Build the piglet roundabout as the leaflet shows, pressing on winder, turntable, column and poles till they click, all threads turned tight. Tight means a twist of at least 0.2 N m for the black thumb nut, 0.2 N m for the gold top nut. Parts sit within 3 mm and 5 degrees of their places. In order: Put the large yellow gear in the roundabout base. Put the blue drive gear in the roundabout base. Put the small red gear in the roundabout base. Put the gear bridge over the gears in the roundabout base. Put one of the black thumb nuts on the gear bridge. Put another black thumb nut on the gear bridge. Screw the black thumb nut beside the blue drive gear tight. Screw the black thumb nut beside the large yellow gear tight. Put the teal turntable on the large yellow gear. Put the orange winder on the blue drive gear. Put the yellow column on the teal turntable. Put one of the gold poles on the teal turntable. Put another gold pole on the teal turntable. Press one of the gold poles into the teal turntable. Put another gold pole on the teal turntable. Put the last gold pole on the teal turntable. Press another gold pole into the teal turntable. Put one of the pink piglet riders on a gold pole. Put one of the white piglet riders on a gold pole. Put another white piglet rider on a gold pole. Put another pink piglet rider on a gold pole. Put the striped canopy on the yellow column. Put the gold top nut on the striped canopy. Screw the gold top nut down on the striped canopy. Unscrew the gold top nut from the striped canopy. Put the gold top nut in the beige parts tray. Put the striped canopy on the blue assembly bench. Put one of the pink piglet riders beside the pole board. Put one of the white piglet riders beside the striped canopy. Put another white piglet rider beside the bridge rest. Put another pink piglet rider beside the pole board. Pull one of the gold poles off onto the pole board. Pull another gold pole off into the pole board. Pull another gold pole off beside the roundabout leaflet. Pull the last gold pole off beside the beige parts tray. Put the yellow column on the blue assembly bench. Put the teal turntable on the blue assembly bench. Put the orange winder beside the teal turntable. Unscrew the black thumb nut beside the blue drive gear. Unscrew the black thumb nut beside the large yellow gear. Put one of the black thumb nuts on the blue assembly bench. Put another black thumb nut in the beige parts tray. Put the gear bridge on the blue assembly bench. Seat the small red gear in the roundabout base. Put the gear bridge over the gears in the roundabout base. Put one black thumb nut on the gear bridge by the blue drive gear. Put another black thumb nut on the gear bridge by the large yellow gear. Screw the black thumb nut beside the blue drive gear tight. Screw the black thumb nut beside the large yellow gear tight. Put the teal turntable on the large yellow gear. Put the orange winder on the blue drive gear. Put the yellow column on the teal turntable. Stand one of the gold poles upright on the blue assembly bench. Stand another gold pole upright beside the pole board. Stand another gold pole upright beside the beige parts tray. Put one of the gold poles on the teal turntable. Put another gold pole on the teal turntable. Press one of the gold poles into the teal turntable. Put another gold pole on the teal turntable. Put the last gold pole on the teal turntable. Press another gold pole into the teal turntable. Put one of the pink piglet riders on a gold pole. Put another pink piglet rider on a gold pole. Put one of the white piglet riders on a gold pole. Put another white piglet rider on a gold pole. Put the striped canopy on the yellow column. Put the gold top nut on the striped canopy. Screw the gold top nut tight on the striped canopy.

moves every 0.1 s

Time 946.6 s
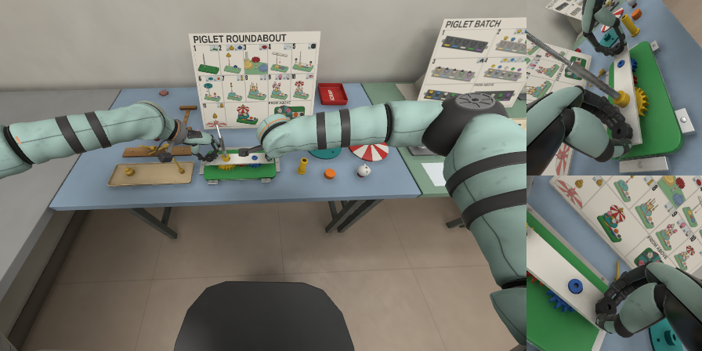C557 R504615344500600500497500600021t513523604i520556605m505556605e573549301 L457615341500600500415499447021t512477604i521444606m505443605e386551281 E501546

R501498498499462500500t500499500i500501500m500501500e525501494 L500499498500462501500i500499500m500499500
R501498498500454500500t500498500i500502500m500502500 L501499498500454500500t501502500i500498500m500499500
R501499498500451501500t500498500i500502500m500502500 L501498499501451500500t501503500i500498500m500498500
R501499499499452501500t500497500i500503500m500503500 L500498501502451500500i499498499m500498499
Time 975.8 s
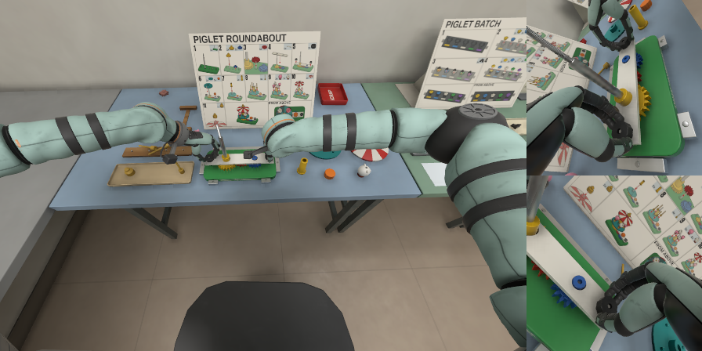C557 R504616343499600499499501600020t513524604i519557605m505556605e575552301 L457616341499600500414499449020t513476604i520444605m506443604e386552281 E501546

R500497499501509499500
Rt501510497i500496499m500493498 Lt499492498i500505499m500504499
R501497498t501509497m500494498 Lt499494499i500504499m500503499
Rt501509498i500497499
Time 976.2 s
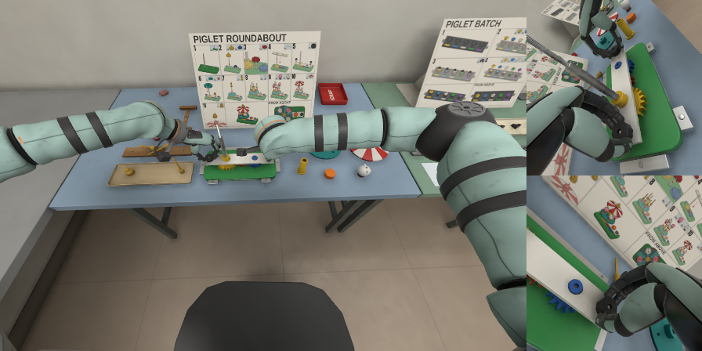C557 R504616343500600500507500600020t513523604i520556605m505556606e573552301 L457616341500600500410500456020t513477604i520444605m506443605e386553281 E501546

hold
R501496498 L501497498t500492498i499504499m500504499
L501496498
R500496498
hold
Lt500490498i499505499m500505498
Rt501510497i499495499m500492497 Lt500489497i499506499
R501497498500499500500t500505499i500498500m500496499 L501497498500499500500t500494499i500503500m500503499
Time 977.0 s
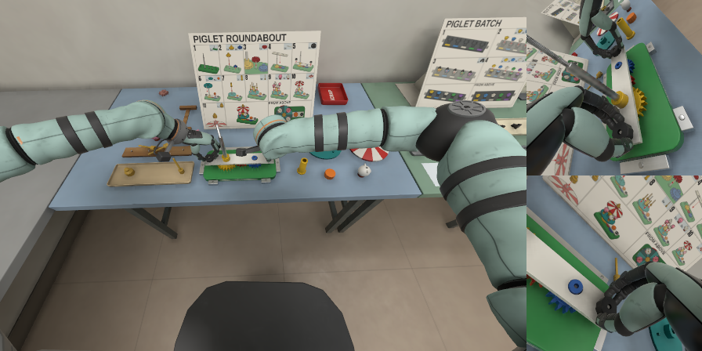C557 R504615343500600500507500600021t513524604i520556605m505557606e573552301 L457615341500600500410500456020t513477604i520444605m506443605e386553281 E501546

R501496498500496500500t500499500i501500500m500499500 L501497498500496500500t500501500i500500499m500500501
R501496498500484501500i500501500m500501500 L501497498500484500500i500499500m500499500
R501497498500467501500t500498500i500502500m500502500 L501498498500467501500t500502500i500498500m500498500
R501498498500456500500t500498500i499502500 L501498498500456501500t500502500i500498500m500498499
